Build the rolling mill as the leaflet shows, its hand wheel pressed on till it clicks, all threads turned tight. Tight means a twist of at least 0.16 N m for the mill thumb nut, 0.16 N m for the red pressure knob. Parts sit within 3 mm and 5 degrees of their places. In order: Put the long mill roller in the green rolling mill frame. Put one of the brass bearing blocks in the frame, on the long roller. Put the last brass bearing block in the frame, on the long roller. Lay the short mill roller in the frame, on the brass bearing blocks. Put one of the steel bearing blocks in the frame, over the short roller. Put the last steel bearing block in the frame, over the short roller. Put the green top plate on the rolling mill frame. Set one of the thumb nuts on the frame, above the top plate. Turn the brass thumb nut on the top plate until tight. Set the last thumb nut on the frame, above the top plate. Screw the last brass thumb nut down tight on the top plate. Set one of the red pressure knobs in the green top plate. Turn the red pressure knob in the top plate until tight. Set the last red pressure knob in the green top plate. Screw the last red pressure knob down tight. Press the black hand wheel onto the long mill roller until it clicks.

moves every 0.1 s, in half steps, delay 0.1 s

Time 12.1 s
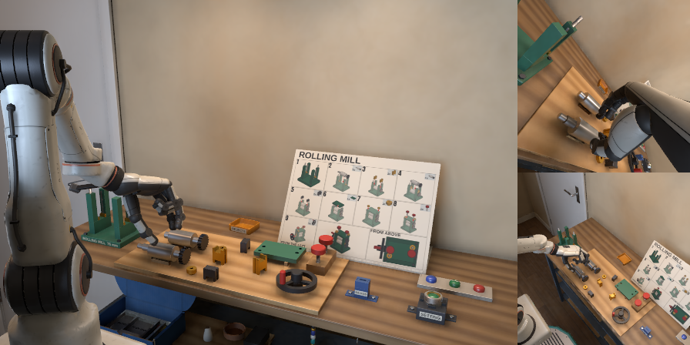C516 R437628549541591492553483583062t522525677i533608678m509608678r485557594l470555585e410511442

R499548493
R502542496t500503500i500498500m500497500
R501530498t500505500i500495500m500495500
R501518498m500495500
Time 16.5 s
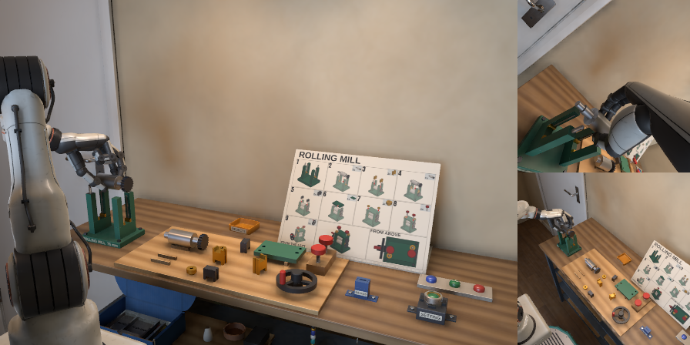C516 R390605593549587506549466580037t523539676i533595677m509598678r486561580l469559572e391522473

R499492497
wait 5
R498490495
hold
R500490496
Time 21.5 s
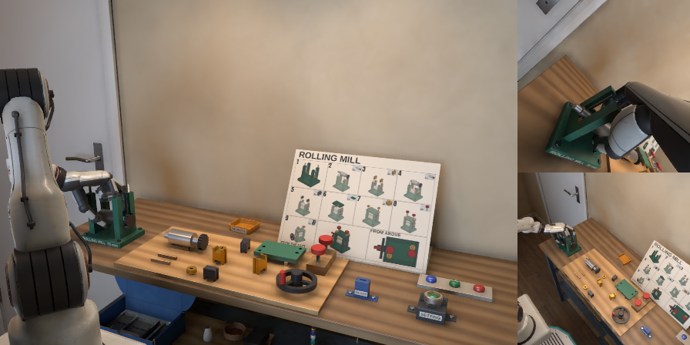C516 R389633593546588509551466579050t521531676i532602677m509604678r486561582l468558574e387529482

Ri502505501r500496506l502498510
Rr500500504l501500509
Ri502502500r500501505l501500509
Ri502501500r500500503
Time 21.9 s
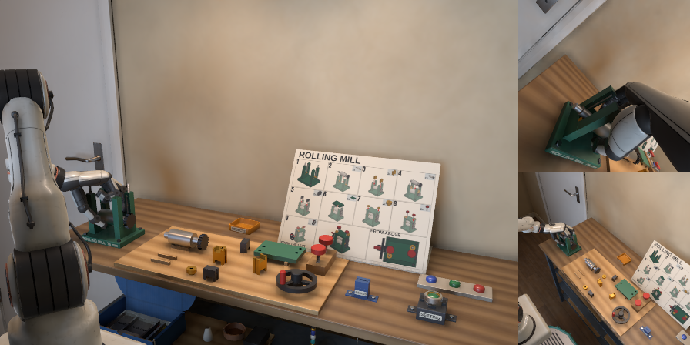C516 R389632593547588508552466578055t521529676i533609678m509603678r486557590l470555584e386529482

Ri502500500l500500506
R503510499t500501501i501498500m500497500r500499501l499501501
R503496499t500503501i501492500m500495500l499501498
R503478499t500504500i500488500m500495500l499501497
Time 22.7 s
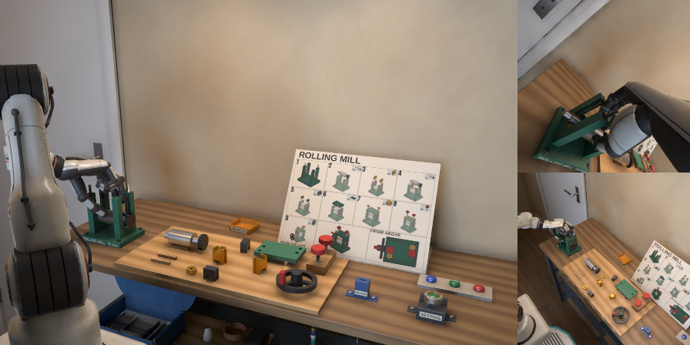C516 R389622593547588508550466579041t522535677i534596678m509596678r486557594l470556585e388526478

R521414488498500504500t500506498i500496499m500496499r500501498l501500498
R537422478498500508500t500502500i500499500m500499500r499500500l501500500
R566440465497500510500
R587462453498498514500r500500501l500500501
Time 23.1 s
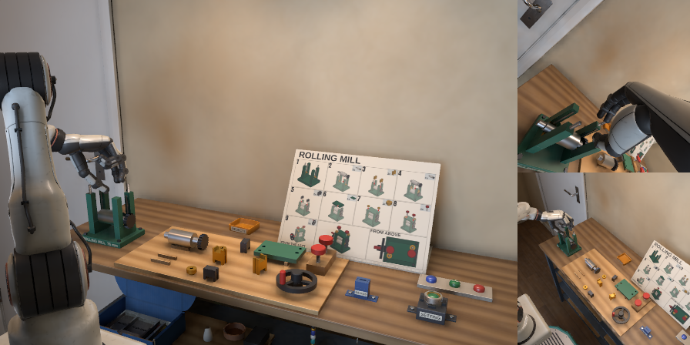C516 R393604591545589507551468580033t522539676i534593678m509593677r486557593l470556584e394520469

R606484445496498518500i500501500m500501500
R614498439495500520500
R617510436497500521500
R617514436497500521500
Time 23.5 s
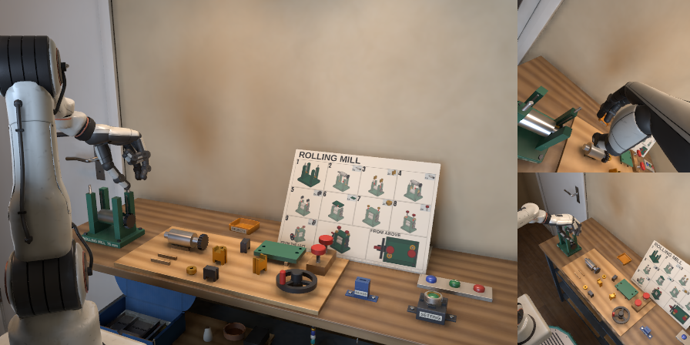C516 R414600579533594505553477582036t521538677i534595678m509595678r486557594l470555585e407513452

R618518435495500520500
R616522438496498518500
R614528439498498519500
R614532439498500519500
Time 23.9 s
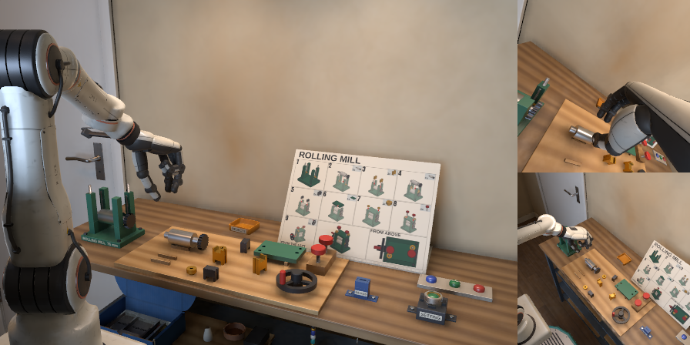C516 R438605566518598502554488583036t521538677i534595678m509595678r486557594l470556585e411511436

R605532444498500519500
R598536447497500516500
R587538453496500513500
R578544458497500512500
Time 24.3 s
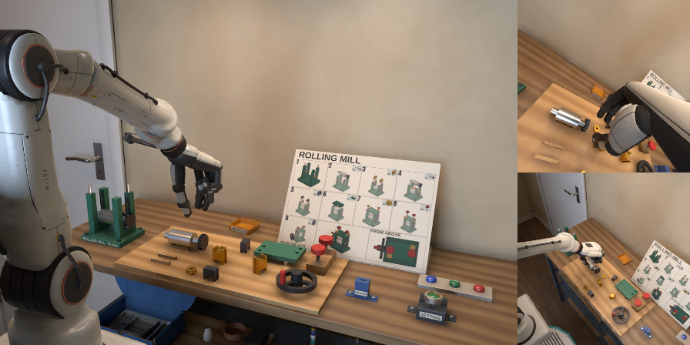C516 R461612553503600501554498584036t521538677i534595678m509595678r486557594l470556585e410511433

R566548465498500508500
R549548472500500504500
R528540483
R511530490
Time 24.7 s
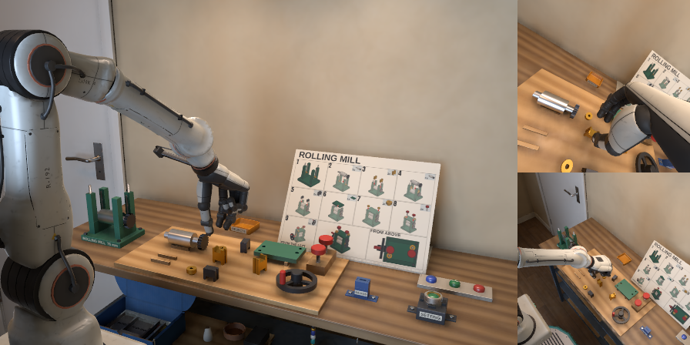C516 R475623546495600499554503584036t521538677i534595678m509595678r486557594l470556585e414511438

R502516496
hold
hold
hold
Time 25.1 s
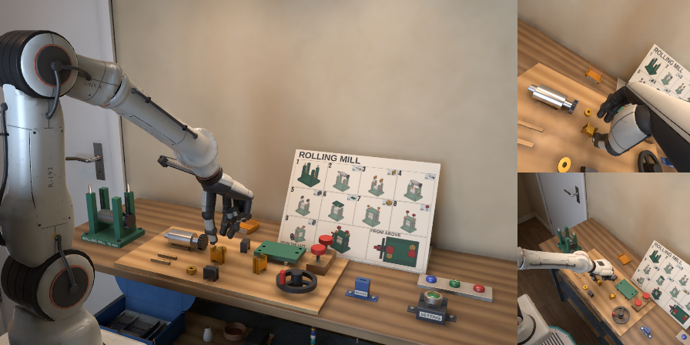C516 R476627545495600499554503584036t521538677i534595678m509595678r486557594l470556585e415511440

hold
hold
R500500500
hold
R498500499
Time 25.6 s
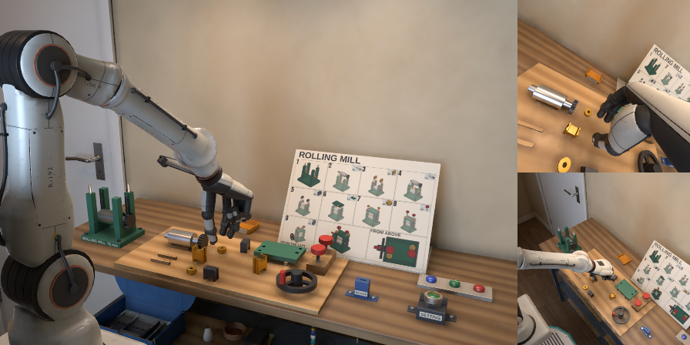C516 R476627545495600499554503584036t521538677i534595678m509595678r486557594l470556585e415511440

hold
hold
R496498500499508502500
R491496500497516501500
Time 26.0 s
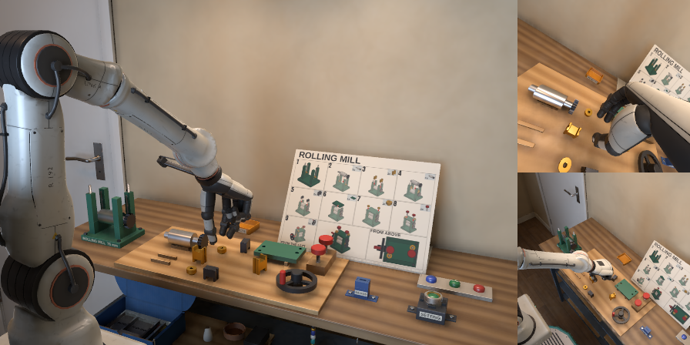C516 R476627545496600499554503584036t521538677i534595678m509595678r486557594l470556585e415511440

R491496500498522499500
R491496500499526497500
R492498498498528499500
R494496499498532499500
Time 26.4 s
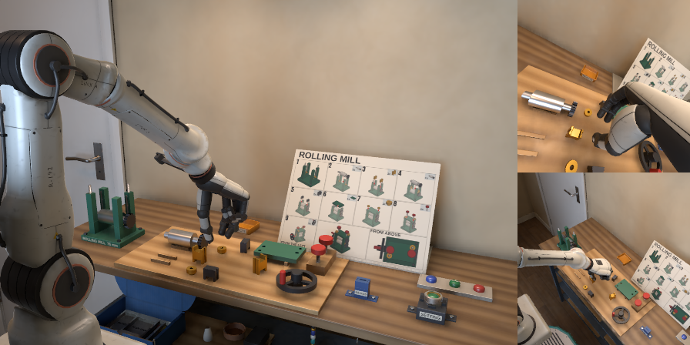C516 R474627545495600499567504574036t521538677i534595678m509595678r486557594l470556585e414511439

R494496499496538498500
R493496501496542498500
R491496500497552496500
R491496500495562496500
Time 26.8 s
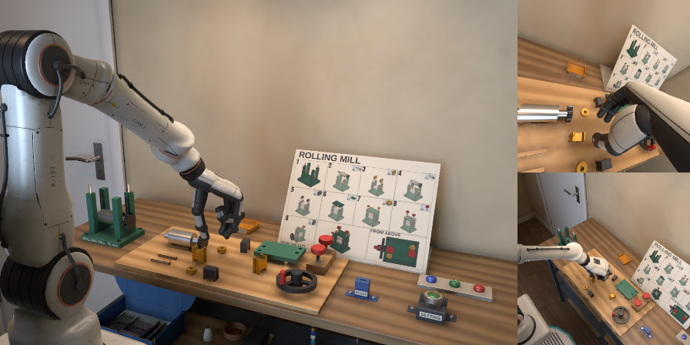C516 R472626545495600499585505553036t521538677i534595678m509595678r486557594l470556585e414511441

R488496501495566496500
R488498501495568497500
R488498501495566497500
R487498500495568497500
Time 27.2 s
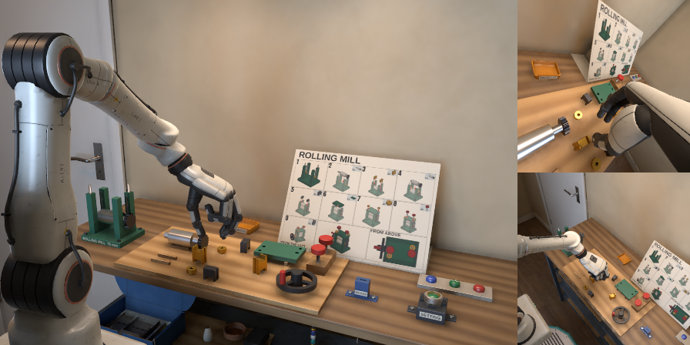C516 R470625546497600499600503507036t521538677i534595678m509595678r486557594l470556585e415513450

R487498500496568500500
R487498500496566500500
R487498498496566500500
R487500500496568498500
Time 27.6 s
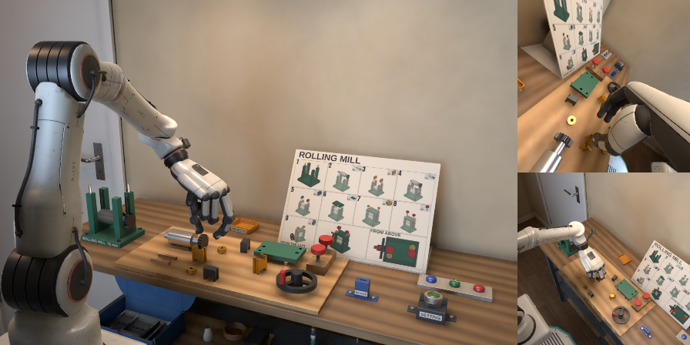C516 R468624546499600498590500457036t521538677i534595678m509595678r486557594l470556585e418516465

R487500500496568498500
R487498498496568500500
R487498498497568501500
R487498498498568499500
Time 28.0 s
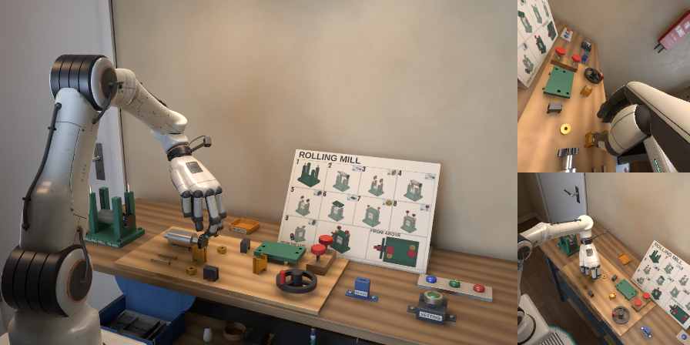C516 R466623546500600497558497418036t521538677i534595678m509595678r486557594l470556585e421523478

R487498498498568499500
R487500498498568499500
R487504498500566500500
R489508499501566498500
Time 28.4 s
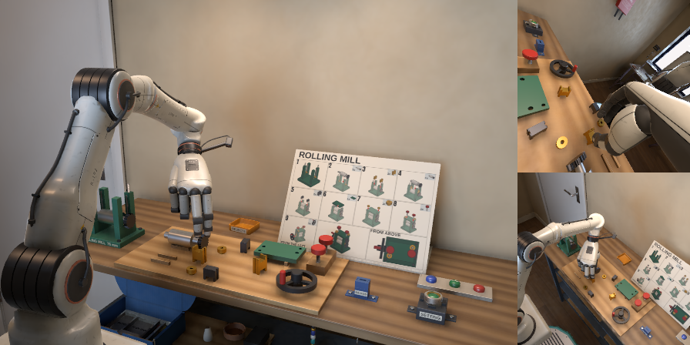C516 R463623546502600496510495401036t521538677i534595678m509595678r486557594l470556585e426529487

R492510498501564498500
R494512499502558501500
R496512498502544501500
R499512497502528501500
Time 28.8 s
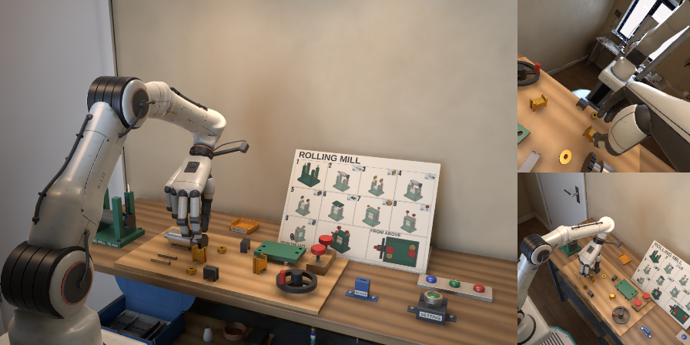C516 R462625547502600495463496407036t521538677i534595678m509595678r486557594l470556585e432533490

R499506497
hold
hold
hold
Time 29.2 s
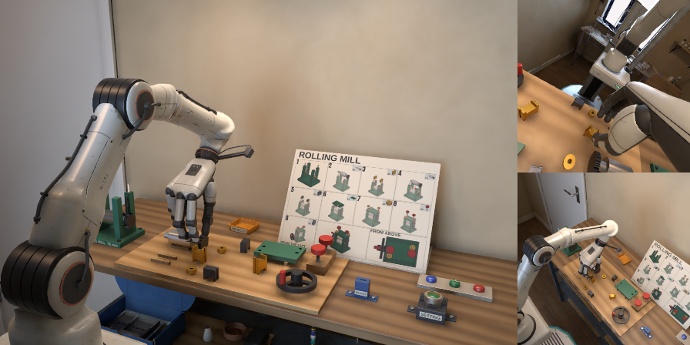C516 R461627546502600495452496413036t521538677i534595678m509595678r486557594l470556585e434534490

R498510499502502501500
R497522501
R497532501
R498538499
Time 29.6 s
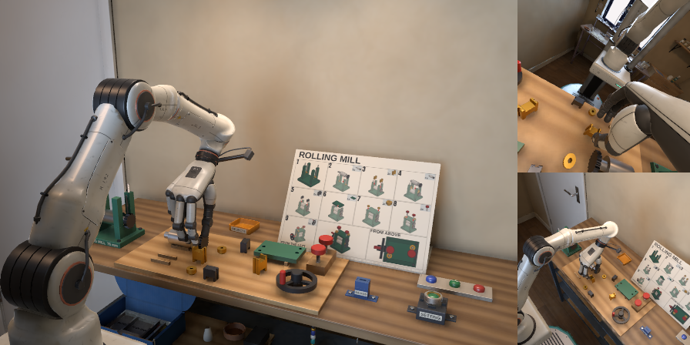C516 R461629547501600496451497413036t521538677i534595678m509595678r486557594l470556585e434534491

R499538497500500500500
R499532497t500504500i500497500m500498500
R498522499t500505500i500495500m500495500
R499512497t500505500i500495500
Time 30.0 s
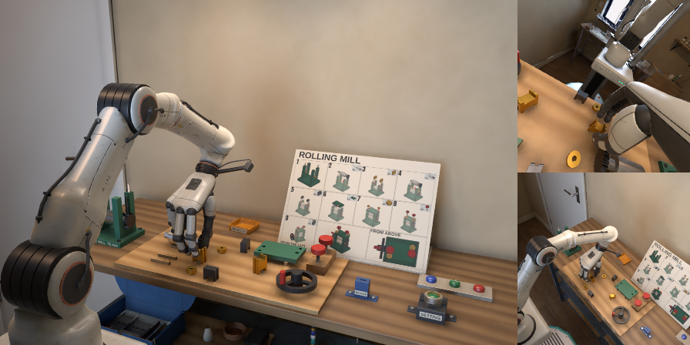C516 R461638547501600495451496413035t522539677i534595678m509595678r486557594l470556585e435537493

Rt500504499i500498500m500499500
R501500498t501514496i499494498m500495498r500500497l500500497
Rt499500500i500499500m500499500r499500500l501500500
Rt499501501i500496500m500496500r500500501
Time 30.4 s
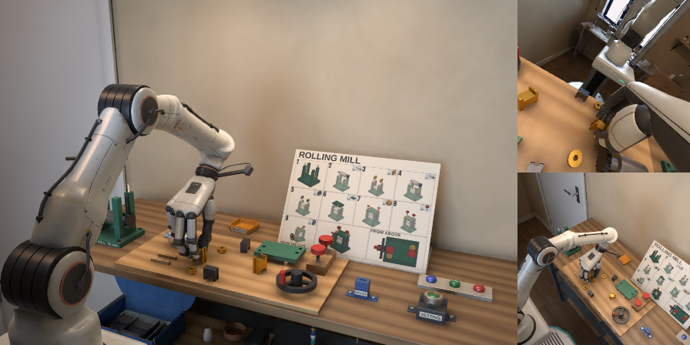C516 R461639547501600495451497413022t522546676i534589678m509591677r486557593l470556584e435537493

Rt499493502i500503501m500497501l500500502
Ri500502500
Rm500499500
Rt502515496i499492498m500496498r500500498l501500498
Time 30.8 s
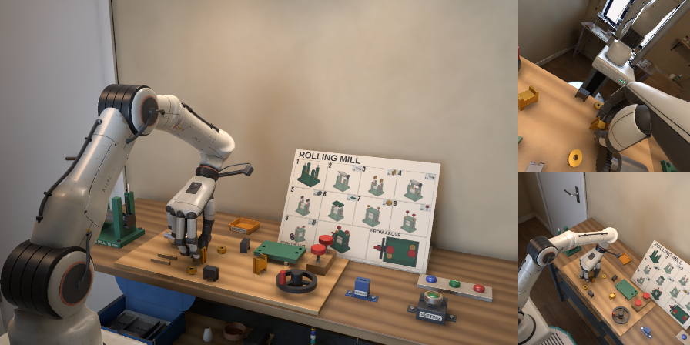C516 R461640547501600495451497413023t521544677i533589678m509586678r486557594l470555585e435537493

Rt503529491i498485496m499490495r500500496l501500496
Rt504538486i497481494m499485493r500500496l501501496
Rt504532487m499485493r500500496l501501496
Rr500500496l501501496
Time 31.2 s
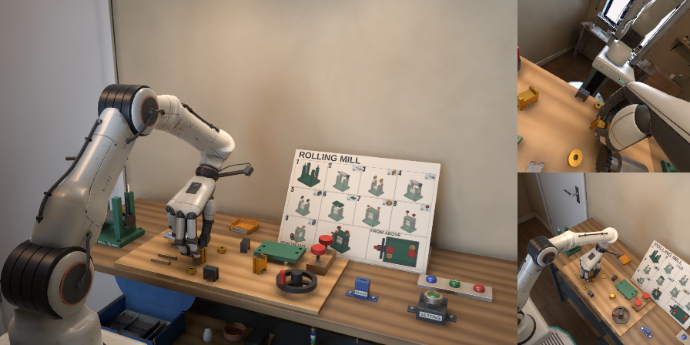C516 R461640547501600495451497413013t521551675i533585677m509585677r486557591l470556582e435537493

Rt504531487i498483494r500500496
Rm499484493r500501496l500501497
Rr500501496l500501497
hold
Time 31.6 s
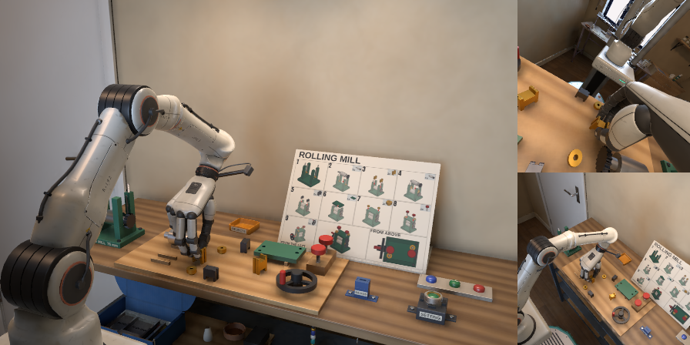C516 R461640547501600495451497413013t521551675i533586677m509585677r486557586l470557578e435537493

Rr499501496l500501497
hold
R500498496
Rr500502498l500501498
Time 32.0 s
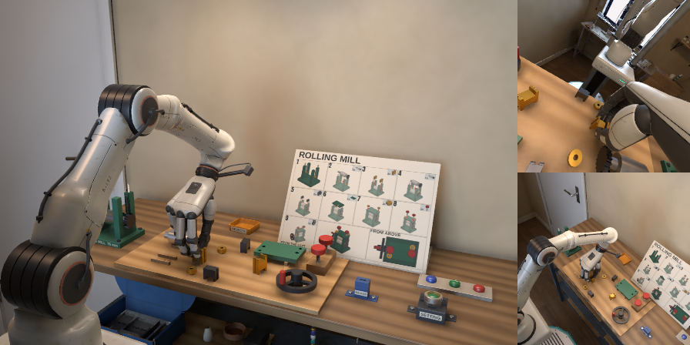C516 R461640547501600495451496413013t521551675i533586677m509585677r486558582l469558574e435537493

hold
R501498498
Rr499502499
R501496498
R501482498
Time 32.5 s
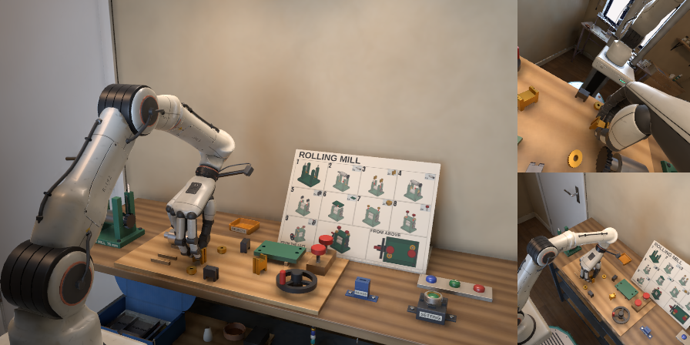C516 R461640547501600495451497413013t521551675i533585677m509585677r486561579l469560572e435537493

R499464497
R493442501502496501500
R482426509503488499500
R464424520509470495500
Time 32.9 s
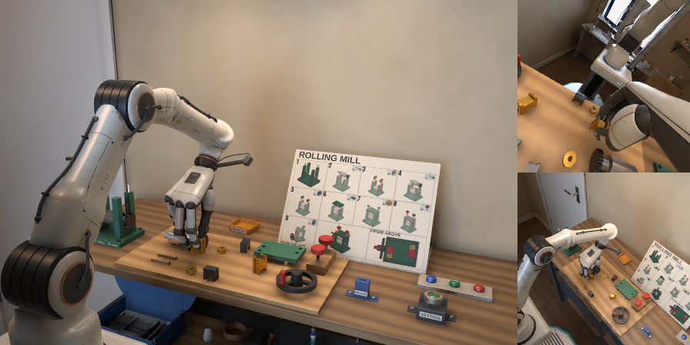C516 R460630547501600496453497412013t521551675i533586677m509585677r485561579l469560572e434535491

R445432531517454493500
R432444536525446490500
R428452539528442489500
R428456539523440489500
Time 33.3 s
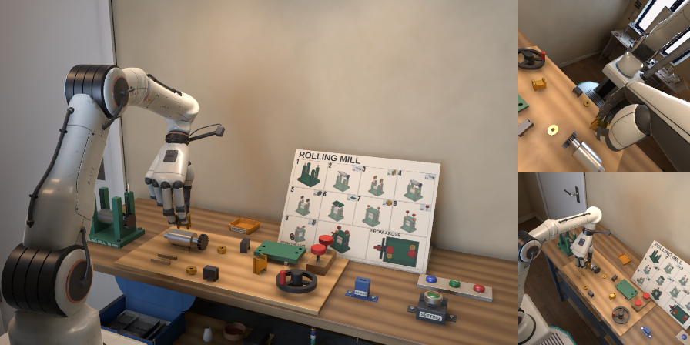C516 R448617556506599512487513402013t521551675i533586677m509585677r485561579l469560572e423527484

R427454540519440487500
R425452546512438488500
R423450550503436488500
R424452552490438489500
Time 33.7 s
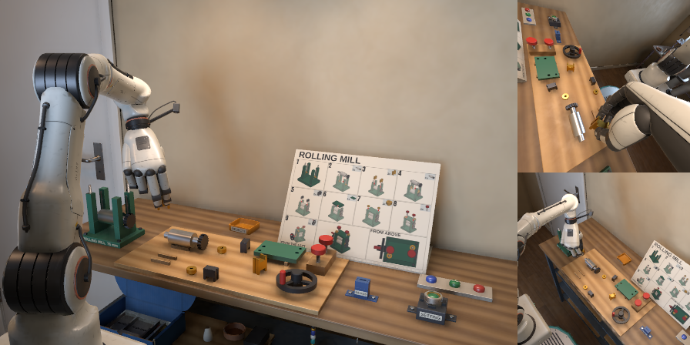C516 R431607567505596527534523409013t521551675i533586677m509585677r485561579l469560572e413521476

R427454551481440489500
R430458553478442490500
R436462549476448491500
R438464546478450491500
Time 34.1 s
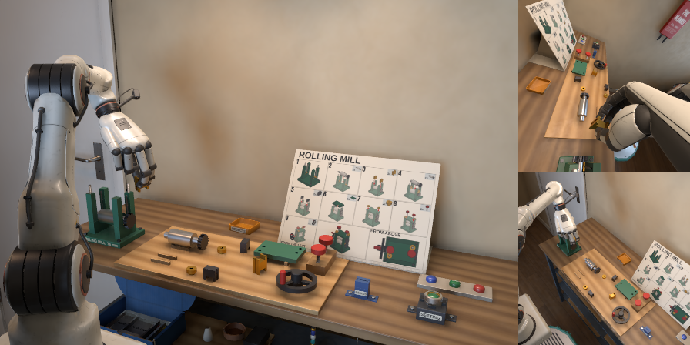C516 R415597578504599514573507432013t521551675i533586677m509585677r485561579l469560572e404526484

R442470543481456493500
R447482537487466496500
R453500533495476497500
R470518521498486499500
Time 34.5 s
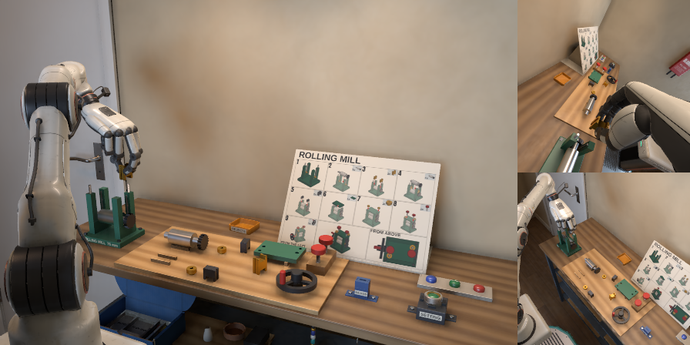C516 R402593586506600501590495456013t521551675i533586677m509585677r485561579l469560572e395536495

R487530509
R499538502
R502538496
R502528496502500501500
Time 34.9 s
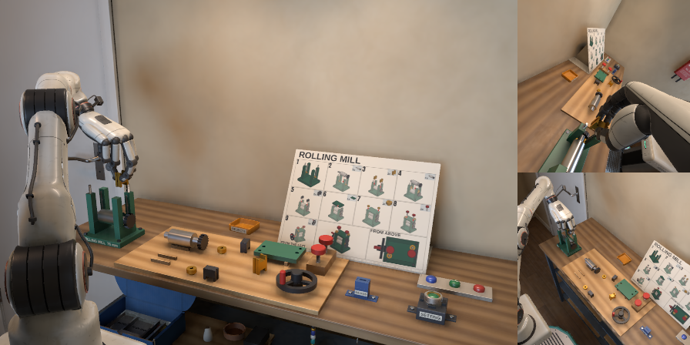C516 R399600589506600500591494460013t521551675i533585677m509585677r485561579l469560572e393540498

R502514496
R502508496
R502506496
hold
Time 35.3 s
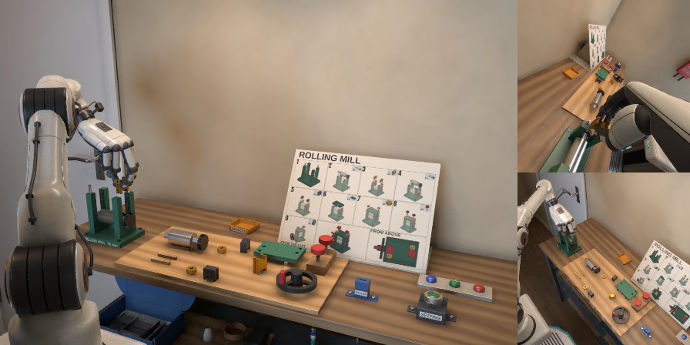C516 R399604589506600501592495460013t521551675i533585677m509585677r485561579l469560572e393539497

R502500496
R502498496
hold
hold
hold
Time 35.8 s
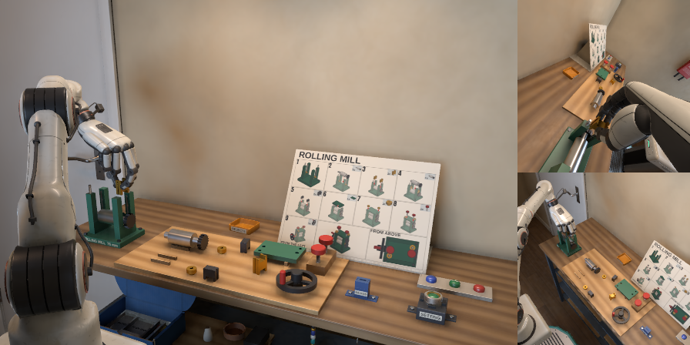C516 R399605589506600501592495460013t521551675i533585677m509585677r485561579l469560572e393539497

R497502496503498499500
R495506496
R497508496
R501506498
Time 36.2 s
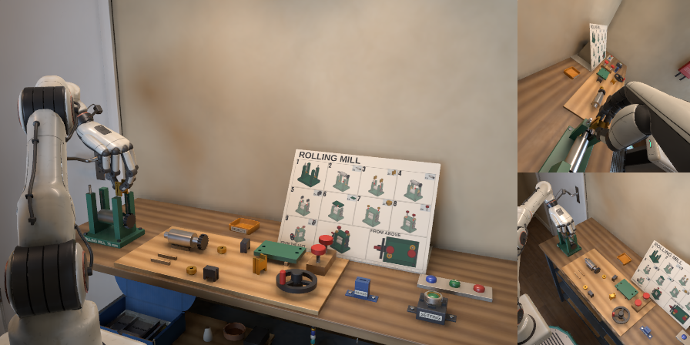C516 R399606589507600502592495461013t521551675i533585677m509585677r485561579l469560572e392539497

R502506496t505530488i497482494
R502504496
R502502496
R504504495
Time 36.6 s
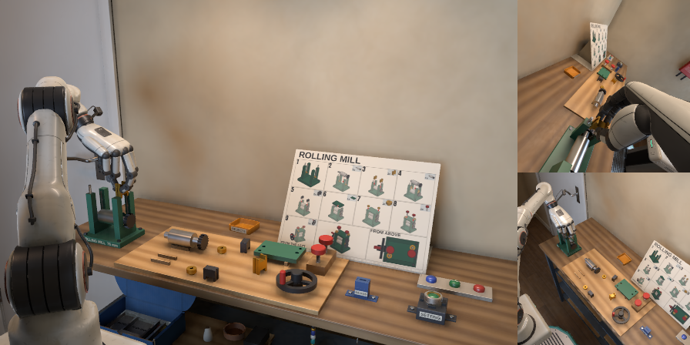C516 R399607589507600502592495461013t521551675i533585678m509585677r485561579l469560572e392539497

R507504495
hold
R502502496
R499500497
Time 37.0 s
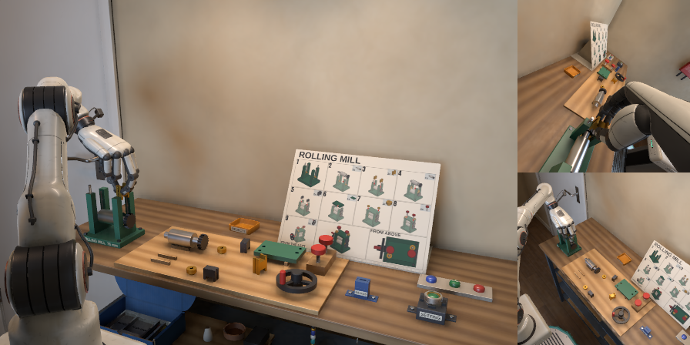C516 R399609588507600502592495461013t522551675i533585678m509585677r485561579l469560572e393538496

R499500497
hold
hold
hold
R501512498501498498500
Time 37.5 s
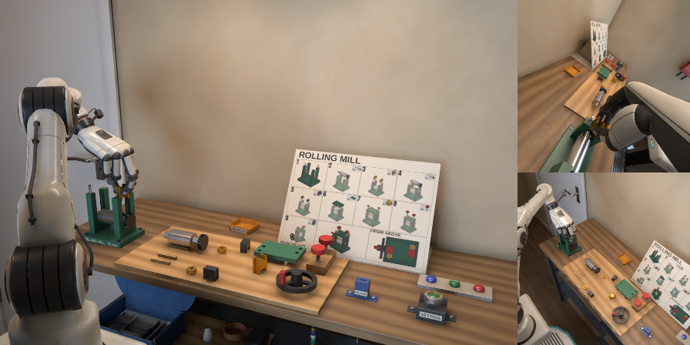C516 R399609588507600502592495461013t522551675i533585678m509585677r485561579l469560572e393539497

R499528497
R499540497
R501542498
R499542497
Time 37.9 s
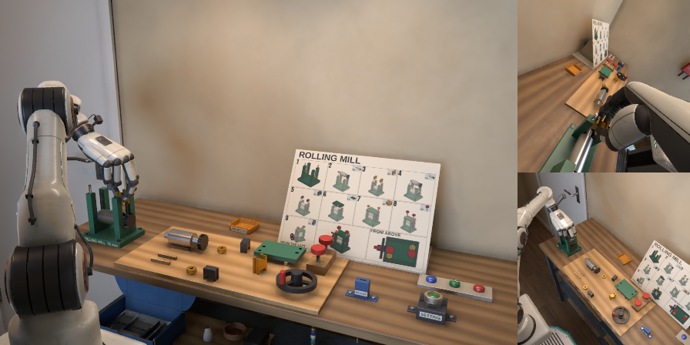C516 R399615589508600502592494462013t522551675i533585678m509585677r485561579l469560572e392539497

R500538496
R500528496
R501518498t503523492i498486495m499488495
R501506498t501508498i499495499m500496499
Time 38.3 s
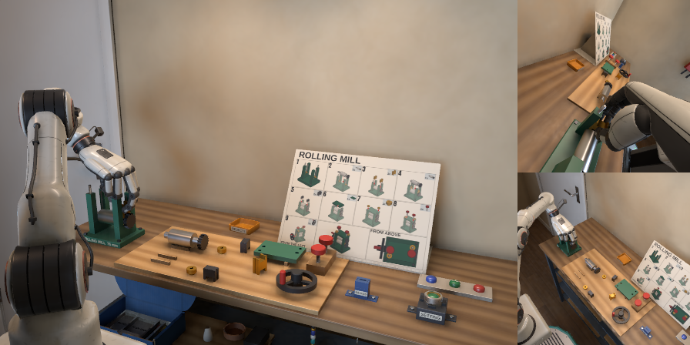C516 R399624588508600502592494462013t522551675i533585678m509585677r485561579l469560572e392541498

Rt500499500i500501500m500501500
Rt500499500i500501500
R499502497t500498500i500501500m500501500
Rt500497500i500502499m500501499
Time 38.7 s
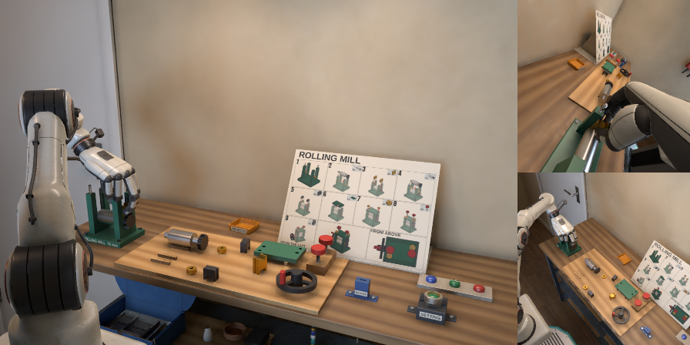C516 R399624589507600503592494462016t521550675i533588678m509587678r485561579l469560572e392541498

Rt500493500i500504499m500504499r500499502l500499502
Rt500490501i500504499m500505499
Rt500489502r500497508l501497507
R502500496t499489502i500500501m500501501r500498505l501498504
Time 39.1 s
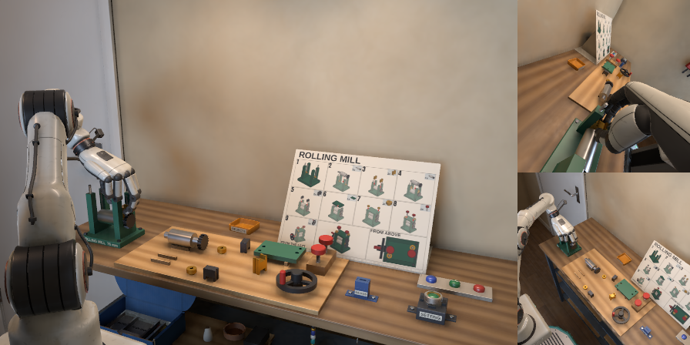C516 R399625589507600503592494462022t522548675i533591677m509591677r486560581l468559573e392541498

Rt499490502r501496506l501498508
Rt499491502r500499507l501499506
Rt499492502l501499506
Rr500501505
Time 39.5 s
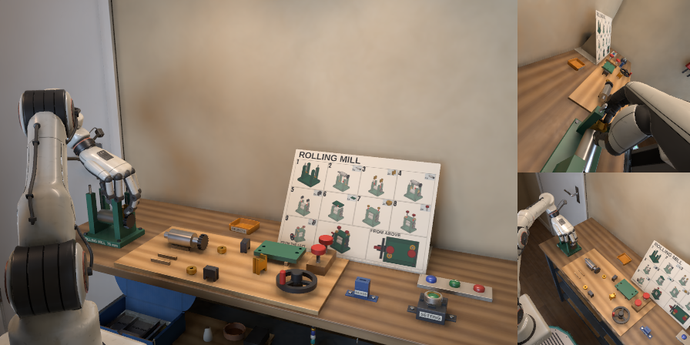C516 R399624589507600503592494462029t522542676i533592678m509592678r486556589l469556582e392540498

hold
R499502497r500500501
R500488496
R502470496
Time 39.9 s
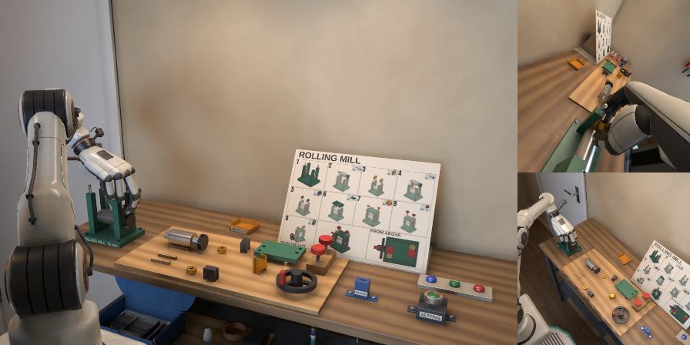C516 R399624589507600503592495462032t521538677i533591678m509592678r486557594l470555585e392540498

R501444498t500502500
R502428496t500502499i500503500m500503500
R504422495i500504500
R511426492t500501499
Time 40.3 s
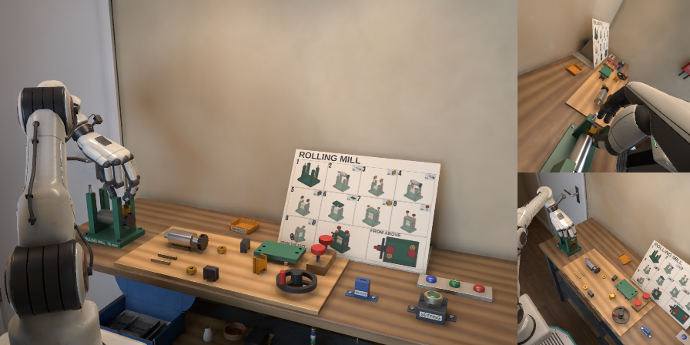C516 R399612588507600503592494462035t521537677i533593678m509593678r486557594l470555585e392539497

R530444483502502501500
R552464470504502502500
R576486457509504504500
R590500446515506505500
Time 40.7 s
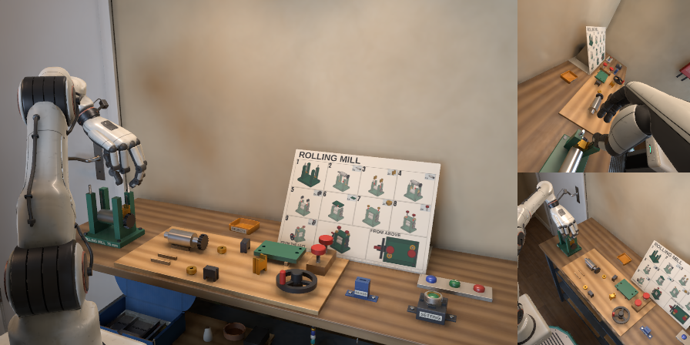C516 R407602585506600505592496461036t521538676i533595678m509595678r486557594l470555585e396533491

R598510439523508502500
R595514437530508501500
R600518435531510500500
R603518434529510494500
